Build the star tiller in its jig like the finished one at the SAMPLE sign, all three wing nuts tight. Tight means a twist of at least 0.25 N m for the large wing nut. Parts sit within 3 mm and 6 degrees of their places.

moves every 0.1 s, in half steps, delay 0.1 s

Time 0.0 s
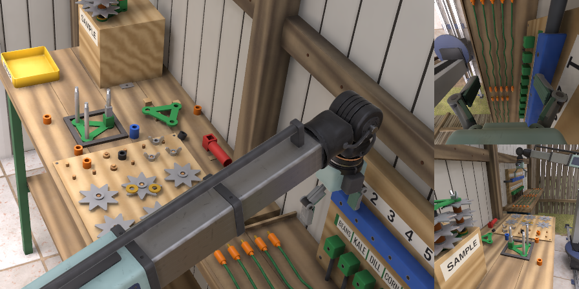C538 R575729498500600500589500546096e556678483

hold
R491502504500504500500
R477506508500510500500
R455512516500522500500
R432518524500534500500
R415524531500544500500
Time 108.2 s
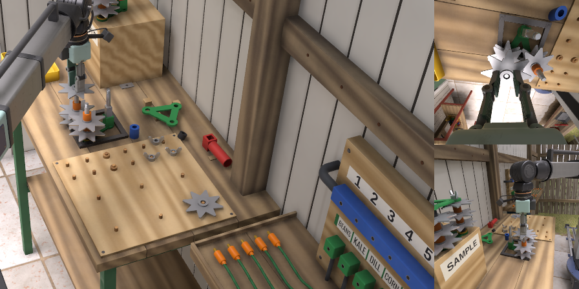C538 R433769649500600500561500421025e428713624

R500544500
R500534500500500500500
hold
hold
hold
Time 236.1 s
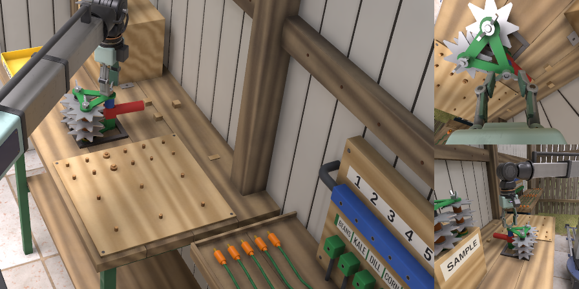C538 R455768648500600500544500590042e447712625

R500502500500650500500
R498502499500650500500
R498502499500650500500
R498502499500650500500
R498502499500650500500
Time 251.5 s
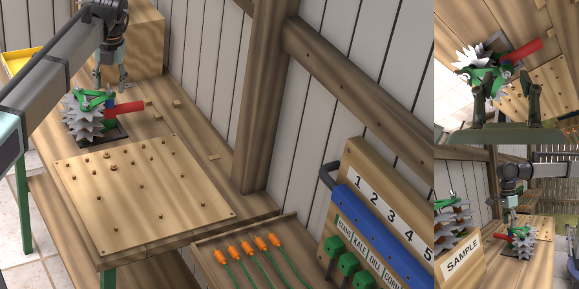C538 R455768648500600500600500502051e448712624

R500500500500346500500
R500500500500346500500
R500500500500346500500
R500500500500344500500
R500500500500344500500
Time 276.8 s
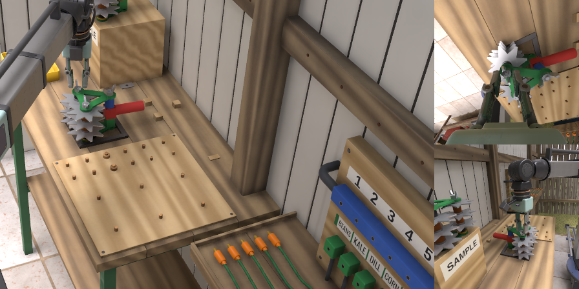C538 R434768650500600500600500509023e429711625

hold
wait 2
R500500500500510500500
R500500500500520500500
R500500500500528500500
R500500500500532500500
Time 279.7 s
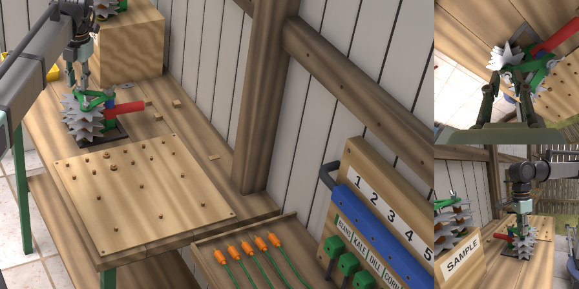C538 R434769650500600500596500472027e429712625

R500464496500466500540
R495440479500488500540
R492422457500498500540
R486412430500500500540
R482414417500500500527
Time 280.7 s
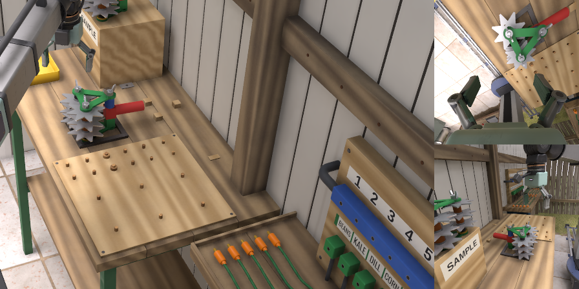C538 R431746633500600500600500492095e426693609

hold
hold
hold
hold
hold
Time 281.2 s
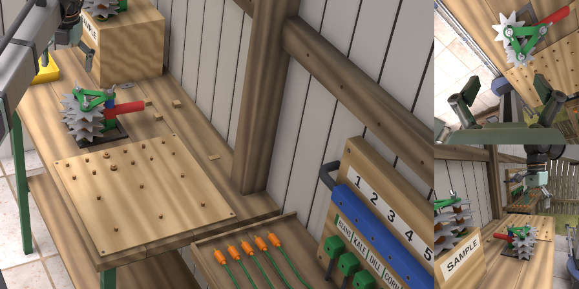C538 R431746633500600500600500492095e426693608

hold
hold
hold
hold
hold
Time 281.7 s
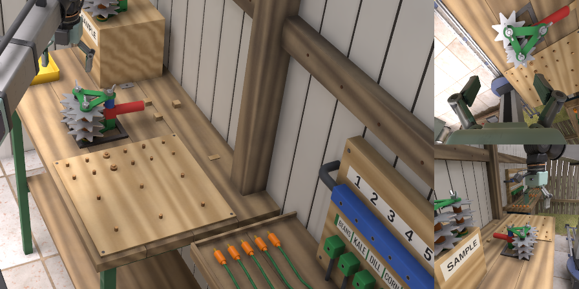C538 R431746633500600500600500492095e426693608

done
